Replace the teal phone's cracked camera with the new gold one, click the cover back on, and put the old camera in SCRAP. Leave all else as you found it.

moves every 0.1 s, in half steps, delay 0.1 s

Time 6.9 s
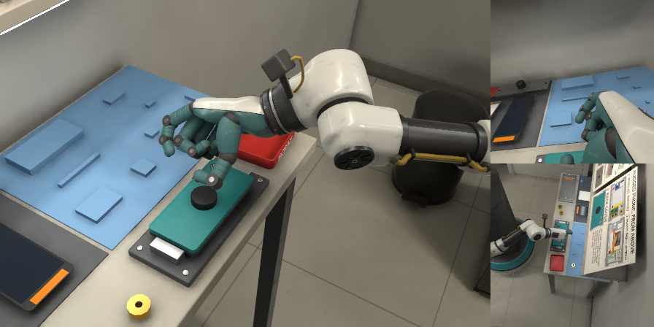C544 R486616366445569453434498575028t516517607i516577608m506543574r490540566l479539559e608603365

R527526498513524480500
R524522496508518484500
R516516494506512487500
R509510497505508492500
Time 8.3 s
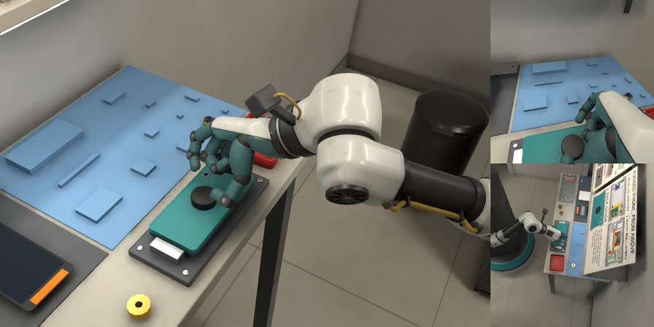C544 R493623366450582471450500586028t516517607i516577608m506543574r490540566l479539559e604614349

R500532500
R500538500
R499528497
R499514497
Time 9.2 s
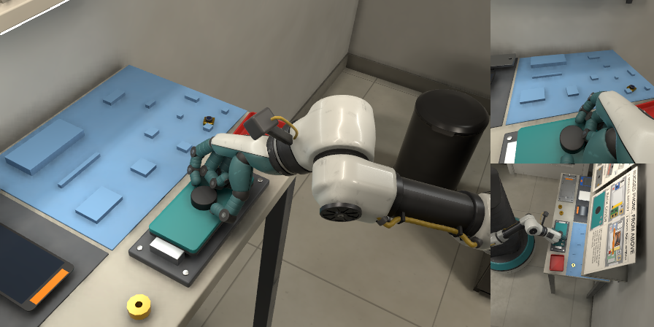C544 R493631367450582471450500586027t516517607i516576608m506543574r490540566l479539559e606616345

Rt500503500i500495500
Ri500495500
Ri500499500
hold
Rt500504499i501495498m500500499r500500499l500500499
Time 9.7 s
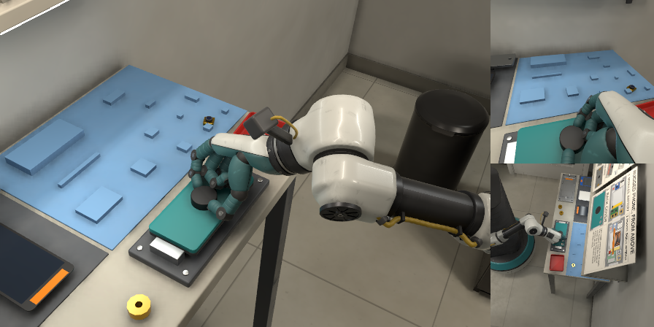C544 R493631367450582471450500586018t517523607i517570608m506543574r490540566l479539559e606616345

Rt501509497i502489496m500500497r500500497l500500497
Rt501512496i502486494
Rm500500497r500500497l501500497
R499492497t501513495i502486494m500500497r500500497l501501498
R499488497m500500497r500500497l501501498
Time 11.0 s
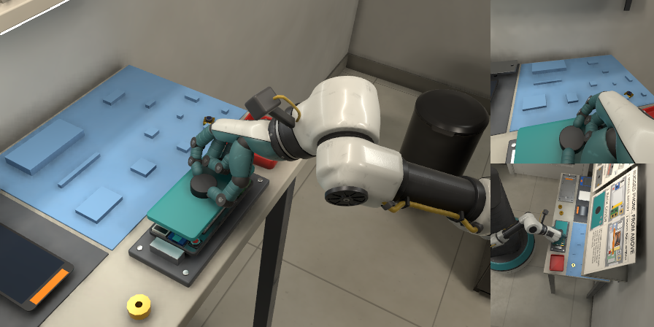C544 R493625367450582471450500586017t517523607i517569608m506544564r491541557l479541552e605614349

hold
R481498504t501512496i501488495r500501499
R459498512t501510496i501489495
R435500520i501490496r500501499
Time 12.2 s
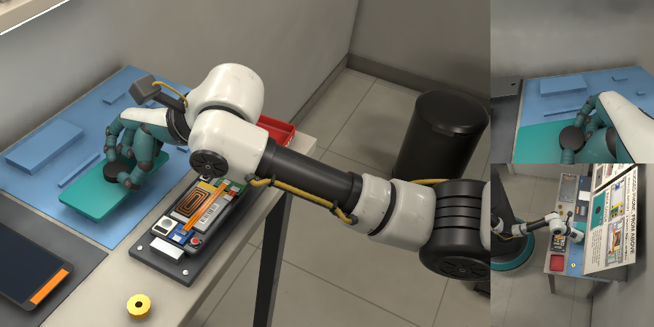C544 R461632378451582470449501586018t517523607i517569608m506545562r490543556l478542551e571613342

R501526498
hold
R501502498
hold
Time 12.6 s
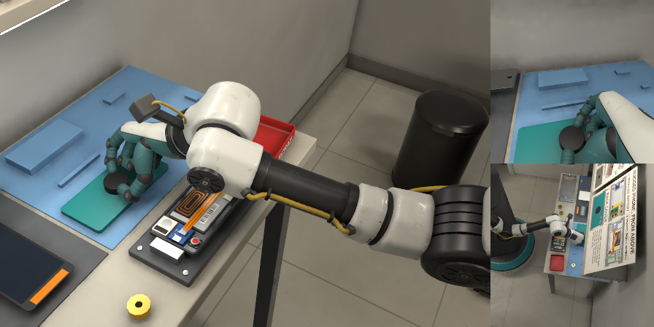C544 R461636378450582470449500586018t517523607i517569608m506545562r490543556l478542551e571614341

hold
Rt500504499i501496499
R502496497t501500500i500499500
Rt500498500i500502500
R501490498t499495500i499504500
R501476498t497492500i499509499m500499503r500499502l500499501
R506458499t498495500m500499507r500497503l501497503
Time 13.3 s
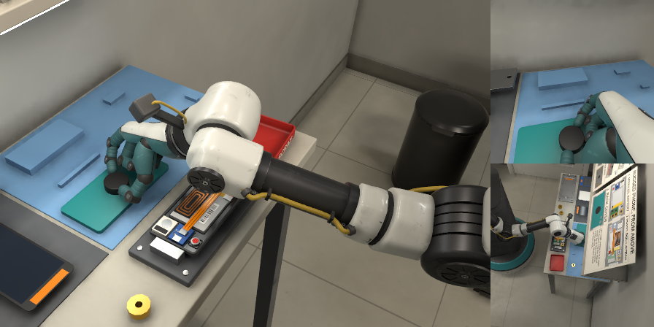C544 R461636378451582470449500586023t517520607i517572608m506545562r490543556l478542551e571614341

R525448502501504498500t500498499i500504499m500498507r500498506l500498505
R551452506502510497500t501506499i501493500m500500509r500499509l500499508
R577468509502516497500t501511499i501488500l500500506
R595486511503520495500t501512500i501488501
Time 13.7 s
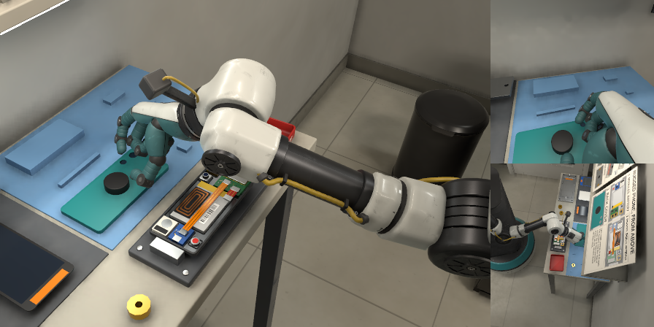C544 R467627379450583473453500588024t516519607i517573607m506543572r490540564l478539558e574614344

R601496513502522494500i500495500
R594498513502520494500t500498500i500500499
R582498510502518497500t500496499i501497498m500500498r500500498l501500499
R570500509502516497500t500499500i500498500m500501500r499500500l501500500
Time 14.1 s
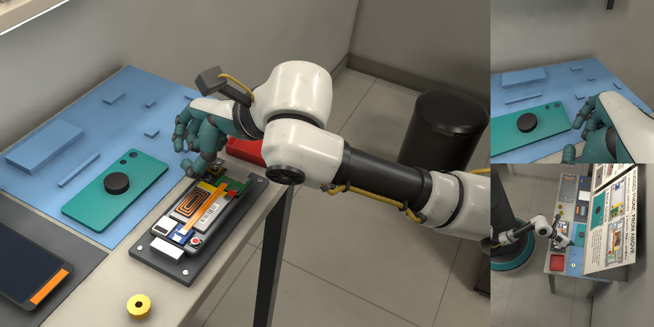C544 R486627382450585482466500594013t517527607i517566607m506543574r490540566l478539560e591614349

R551506506500512496500t501503500m500500501r499500500
R533510504t501504500m500500501r500500501
R516510501501502498500t500501499i500498499
Rt500503498i501495498m500500498r500500498l500500498
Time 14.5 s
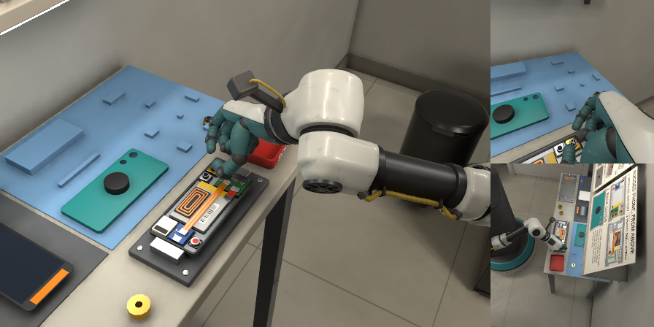C544 R496629383451586486473500596010t518528606i518564608m506543574r490540566l479539560e602612353

R499498497t499500500i500499500m500501500r500500499l500500499
Rt500503500i500498500m500500499r500500499l500500499
Rt500500501i499503501m500500501r500500501l500500501
R499502502
R497510505500502500500
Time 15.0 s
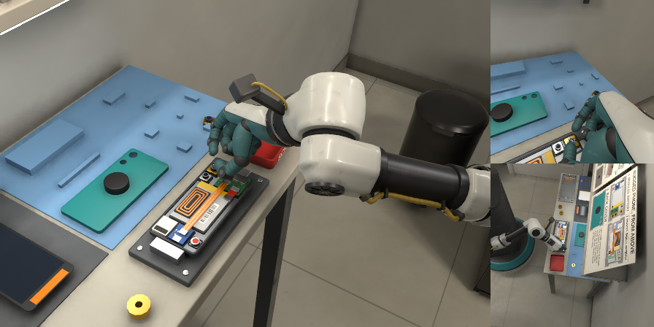C544 R496629383451586486473500596007t517530606i518562607m506544573r490540565l479539559e603612353

R497514505
R499514502
R500508500
R501504498
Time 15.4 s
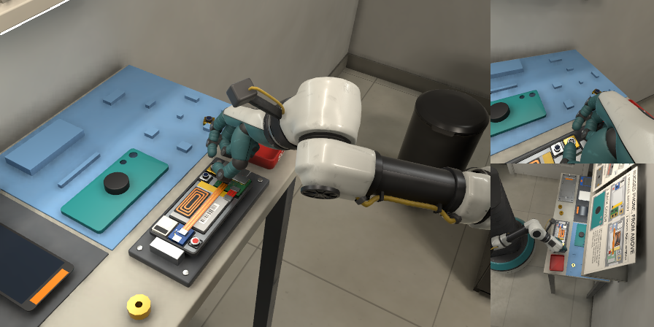C544 R496632385451586486474500596009t517530606i518564608m506544574r490540566l478539559e603612352

R499500497
hold
hold
hold
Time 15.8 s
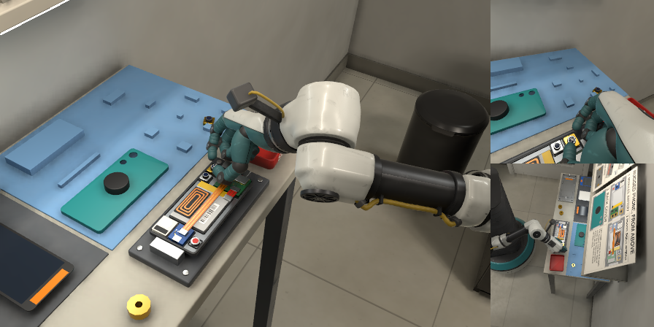C544 R496633385450586486474500596009t517530606i518564608m506544574r490540566l478539559e603613352

Rt500505500i500495500
hold
Ri501495500
Rt500498500i500495500
Ri500495500
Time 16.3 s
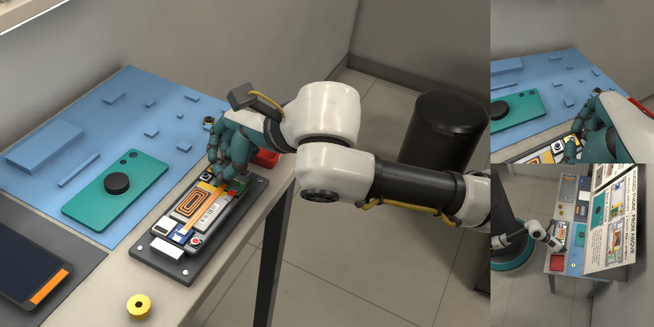C544 R496633384450586486474500596004t517533607i518560608m506543574r490540566l478539559e603613352

Ri500495500
Ri500495500
Ri500499500
Rt501503499i501498498m500500499r500500499l500500499
Rt501506498i501496497m500500497r500500497l501500497
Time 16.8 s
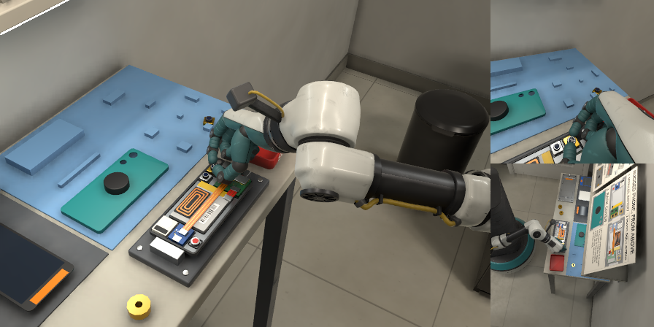C544 R496633385450586486474500596003t517530606i519555609m506543574r490540566l478539559e603613352

Rt501507497i501494496
Ri501493496m500500497r500500497l501501497
R498498499500504500500t501507496i502491495m500500497r500500497l501501498
R500496500500510500500m500500497l500500498
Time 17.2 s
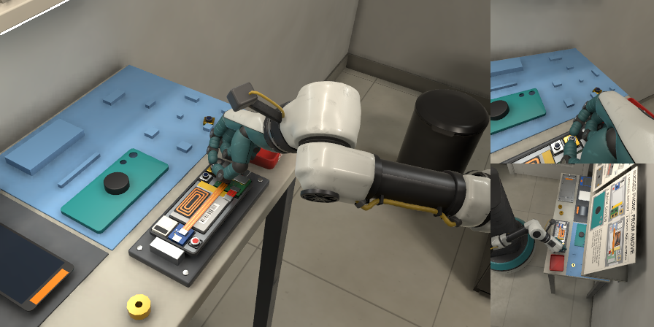C544 R496633384450586486474500596001t518533607i519556609m506544570r490540562l479540556e603613352

R498494499500514500500m500500497r500500497l500500498
R498490499500512500500
R499484497500508500500t500506496i500492495m500500497r500501497l500501498
R499476497
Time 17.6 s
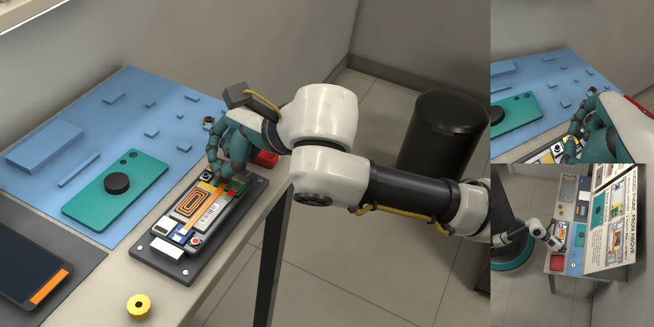C544 R496632385450586490481500598001t518533607i520555609m506544567r490540559l479540554e601615349

R499476497m500500497r500501498l500501498
R499484497
hold
Rm500501499r500501499l500501499
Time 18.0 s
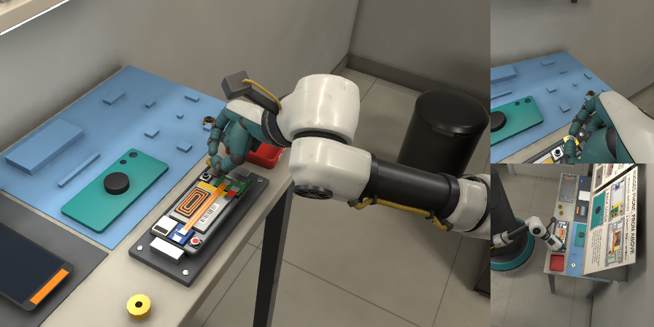C544 R496629385449586491482500598001t518533607i519555609m506544563r490541557l478541551e600614350

hold
R502496501501500498500
R511496516503498492500t500505497i501493496r499501499
R524494537504498486500t500504497
R540494559505498477500
R552494574505496470500i501494496r500501500
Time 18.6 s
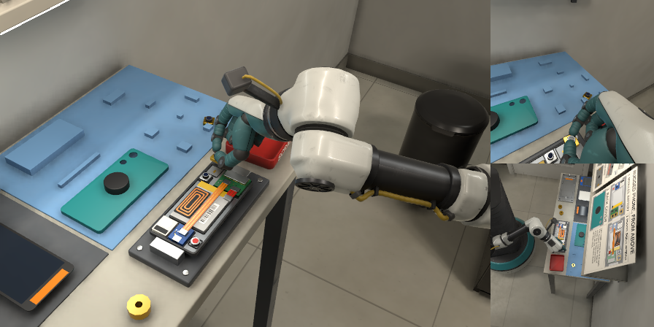C544 R498628388454588492481500598001t518533607i519555609m506545563r490542556l478542551e601611354

R555496581507496467500
R550506575508496469500t499503497
R534526550505498477500t499503498r500500501l501499501
R517544525503498488500m500500501
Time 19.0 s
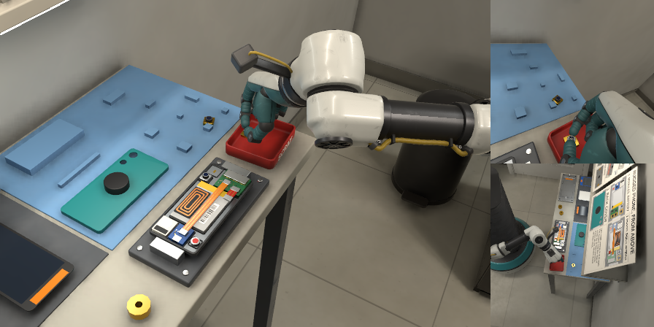C544 R510630405475597495479500598001t518533607i519556609m506545563r490543556l478542551e608594373

R507544504
R501530498
R499514497
hold
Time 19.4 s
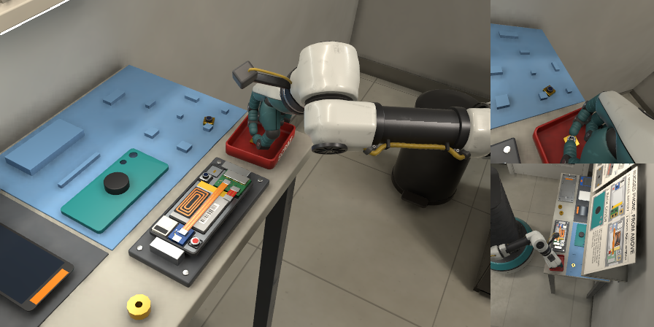C544 R512637407478597495478500598002t518533607i519555609m506545564r490543557l478541552e608598370

hold
hold
Rt500502499i501497499
Rt500501500i500499500
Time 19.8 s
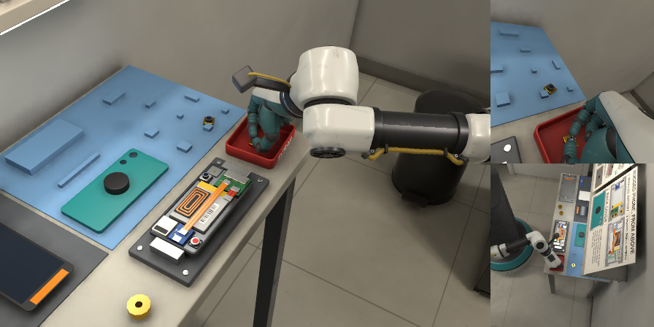C544 R512638407478597495478500598002t518533607i519555609m506545564r490543557l478541552e608599369

Rt500498500i500502500
Rt500495501i499504499
Rt500496500i499505500
Rt500501500i499504500m500499505r500498503l500499504
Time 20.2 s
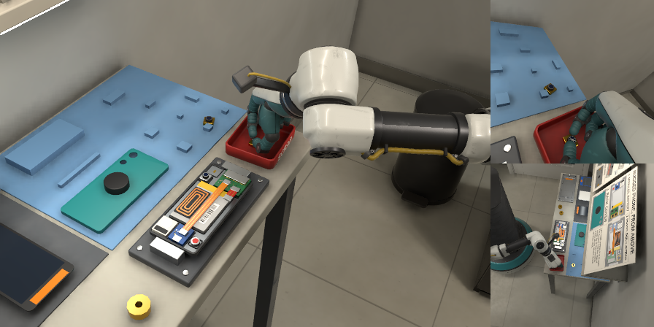C544 R512638407478597495478500598004t518531607i519557608m506545564r490543557l478541552e608599369

R498484499t500503499m500500506r500499503l500499503
R498462499m500500506r500498507
R488446507498492503500t500498499i500503499m500500502l501498503
R474446519494480510500m500500502r500499505l501498503
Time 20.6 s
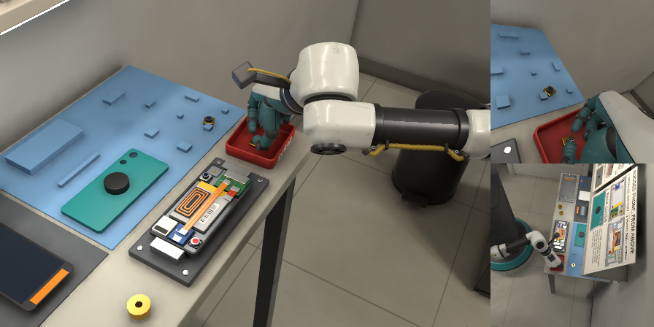C544 R512635407478597495478500598006t518532607i518561609m506544569r490541561l478540555e608597371

R458460528491472518500t500498500m500500502l501499503
R451478533489468521500m500500504
R451494533489466521500r500500501l500500501
R448500536489464521500l500500501
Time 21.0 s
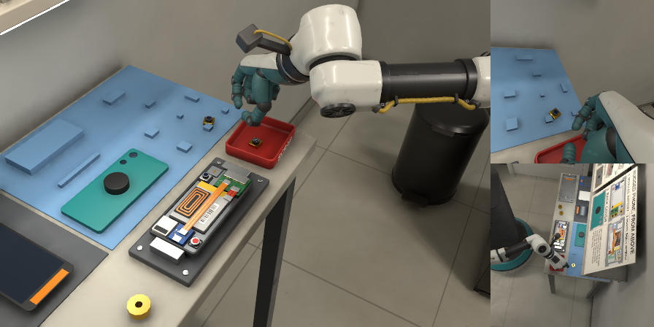C544 R505628412470594486462502593009t518530607i518564608m506544572r490540566l479538558e609583381

R452506534490466522500
R456514529491472521500l500501501
R467522522495478516500
R479532510496486509500
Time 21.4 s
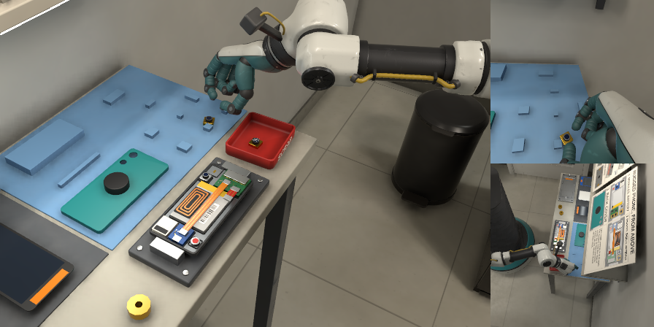C544 R494630419462587470441501580009t518530607i518564608m506544574r490540566l479539559e602586380

R491530503
hold
hold
hold
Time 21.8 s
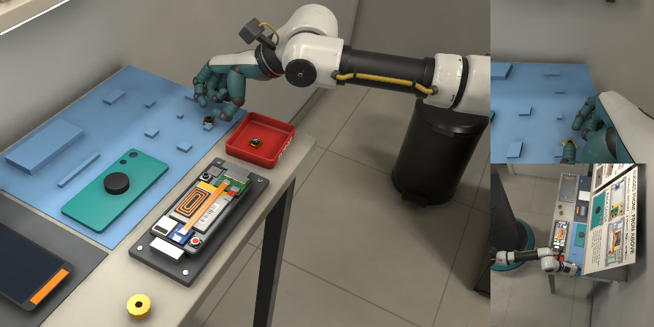C544 R492635420461586467437501578009t518530607i518564608m506544574r490540566l479539559e599589378

hold
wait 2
R499506497499500502500
R498516499
R498516499
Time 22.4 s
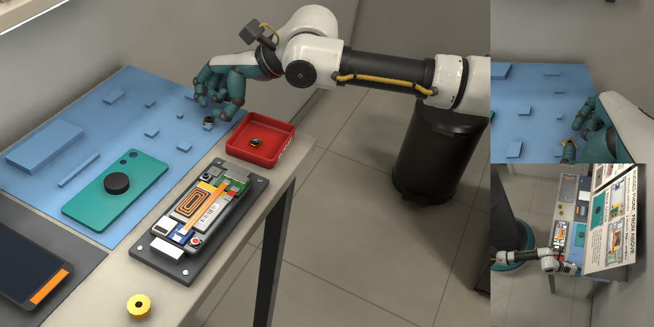C544 R492635420460586468437500578009t518530607i518564608m506544574r490540566l479539559e599590378

R498510499502502501500
R499504497
hold
R501498498
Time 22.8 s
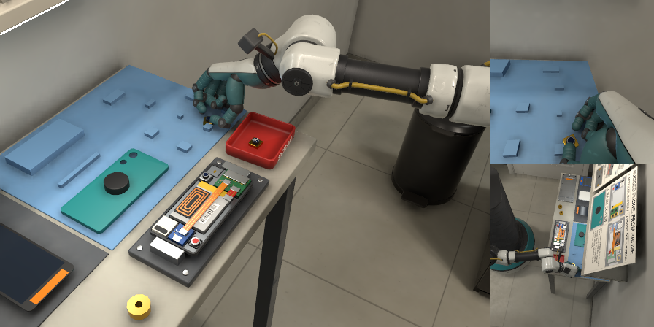C544 R491639420459586468438500578009t518530607i518564608m506544574r490540566l479539559e598592376

Rt500505500i500495500
hold
Ri500495500
Rt500498500i501495500
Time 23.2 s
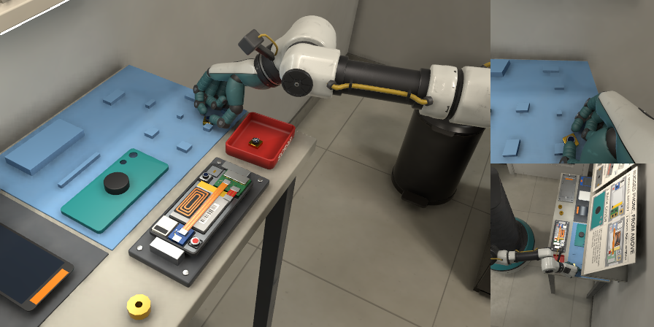C544 R491639420459586468438500578004t518533607i518561608m506544574r490540566l479539559e598592376

Rt499496500i500495500
Ri500495500
Ri500495500
Rt500501500i500499500
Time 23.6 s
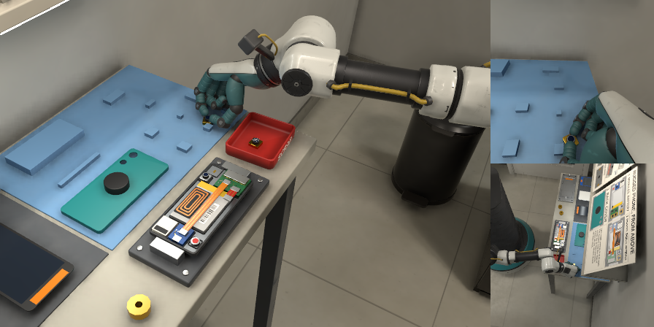C544 R491639420459586468438500578003t518531606i519555608m506544574r490540566l479539559e597592376

Rt500504499i500498498m500500498r500500498l500500499
Rm500500497r500500497l501500497
Ri501497498m500500497r500500497
Rt500502499i501495498m500500497r500500497l501500497
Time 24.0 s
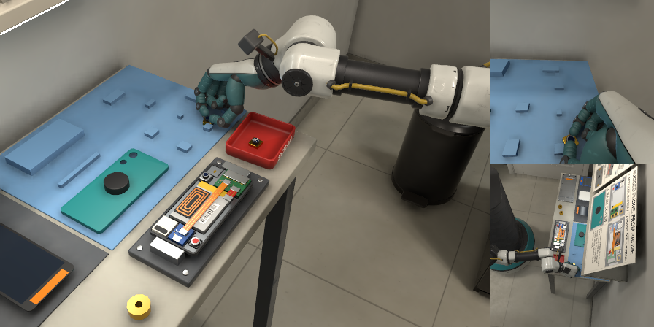C544 R491639420459586468438500578002t518533606i519555608m507544572r490540565l479539558e598592376

R499490497m500500497r500500497
R499474497m500500497l500500498
R503454485500504500500m500500497r500501498l500501498
R507438464500510500500i501496498l500501499
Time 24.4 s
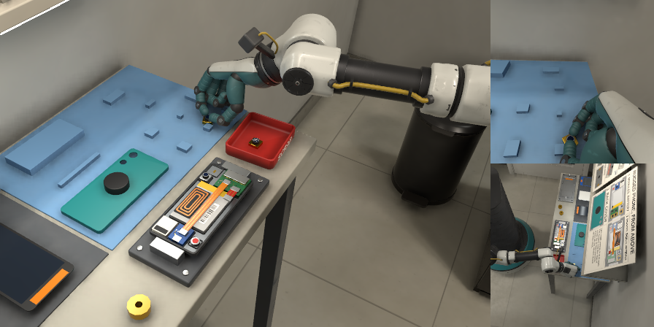C544 R491637420459586468438500578002t518533607i519555609m507544569r490540561l479539555e598591377

R512444434501520498500
R515464403500528500500m500500501
R516484387500534500500
R515492384499536502500i500496497
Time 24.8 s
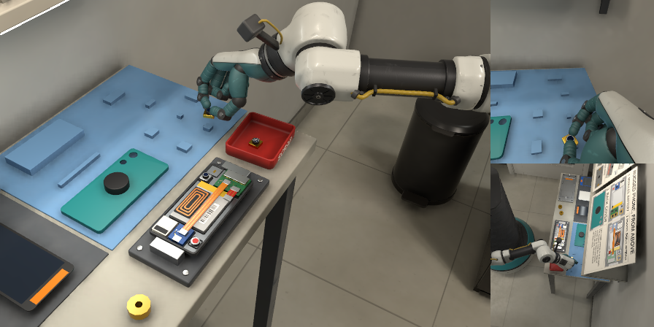C544 R493627406455586475451500587001t518533607i519555609m507544567r490541560l479540554e607591376

R512494396499532502500i500495497m500500499r500501499
R511502409498528499500t500503498l500500499
R508512436498520499500m500500498r500501498
R503522462m500500498l500501499
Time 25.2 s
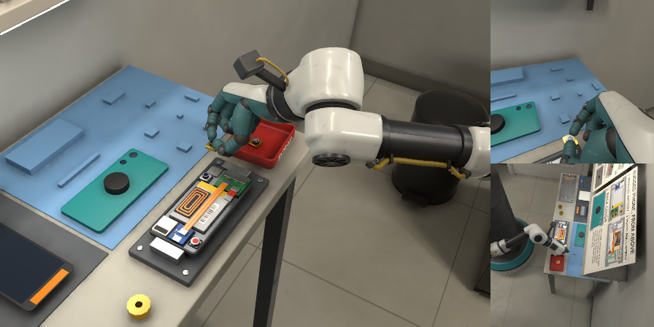C544 R495627389451585484468499595001t518533607i519555609m507544567r490541559l479540554e606605363

R501522484500504500500t499502498i501496497
Rt499501499i501497498m499500500r499500500
R499502497m500500502r499500501l500499501
Ri501496498r500500502
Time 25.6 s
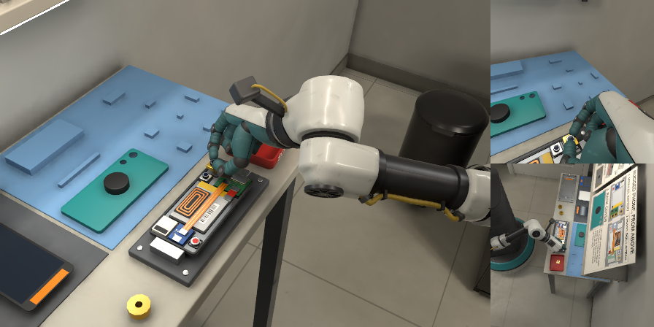C544 R496631385450585486474500596001t518533607i519556609m506544565r490542558l478541553e604612353

Rl501499501
R499498497
R499502497500504500500
R501504498500506500500
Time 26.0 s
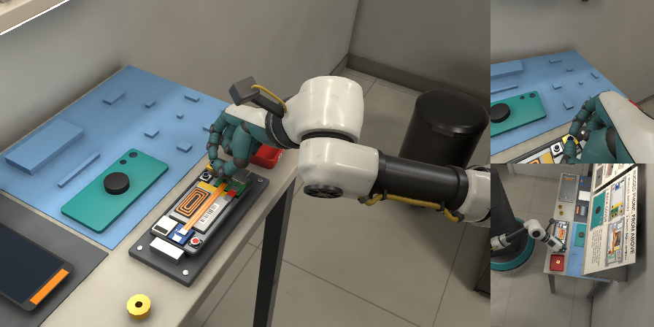C544 R496631384450585486474500596001t518533607i519555609m507544567r490542560l479540554e603612353

R501506498
R501506498500502500500
R501506498
R499504497
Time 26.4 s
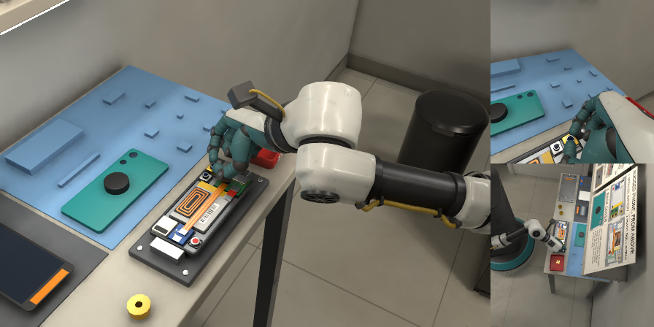C544 R496632385450585488476500597001t518533607i519555609m507544567r490542560l479540554e603613351

R499504497
R499504497
hold
Rt500501498i500496498m500500501l500500501
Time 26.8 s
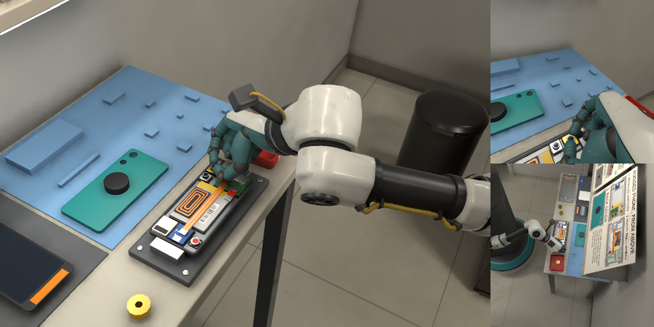C544 R496633385449585488476500597001t518533607i519556609m507544567r490542560l479540554e603613351

R499498497t500502498
R499494497m500500499r500500499l500501499
Ri501495498m500500498r500500498
hold
Rt500501499i501496498
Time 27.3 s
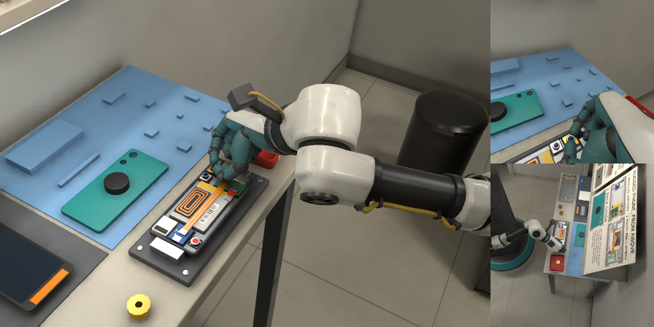C544 R496633385450586488476500597001t518533607i519556609m507544566r490542559l479541553e603613351

Rm500500501r500500501l500500501
Rl500499501
Ri500498499
R499496497t500501500i499500500m500500499r500500499l500500499
Rt500498500i500502500
Rt500496502i500504500
Rt500497500i500504500
Rt500501499i499504499m500500504r500500502l500500502
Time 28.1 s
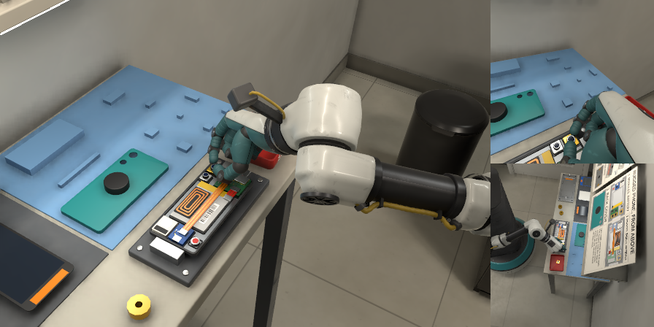C544 R496633384449585488476500597004t517531607i519558609m507544566r490542559l478541553e603613351

Rm500500506r500500504
Rm500500506l501498503
R498490499t500498500i500503500m500499503r499500503l501498503
R497472498m499500502l501499504
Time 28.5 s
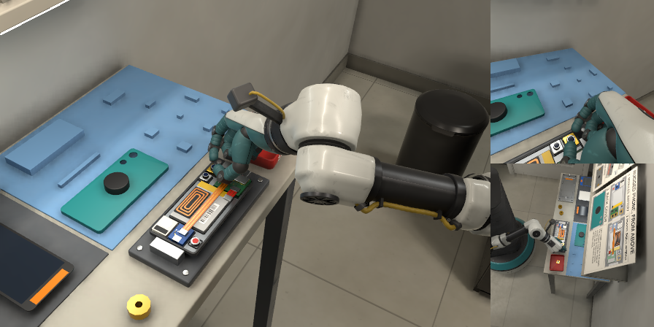C544 R496633384449585488476500597005t517532606i518562608m507544571r490542562l478540555e603613351

R478462493500494500500t499489500i499511499m499500502r500500502
R450466489499488502500t497487501i498513500
R423478484498482503500t498489501m500500501r500499501
R408488481500478504500t499495500i499505500r500499501
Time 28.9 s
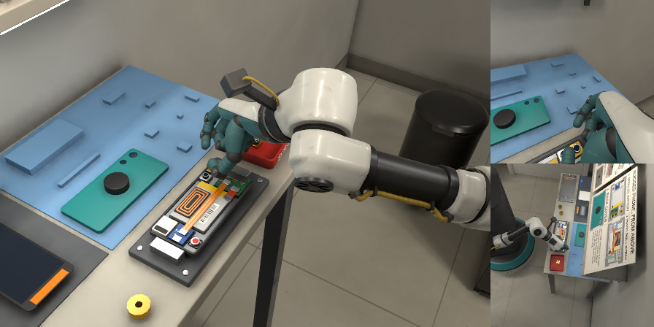C544 R490627384449585485471500596023t516520607i516574608m506543574r490542564l479539559e594614350

R403494481500476504500
R405496482498476506500t501499500r500499501
R414498483498478506500
R427502484500482504500
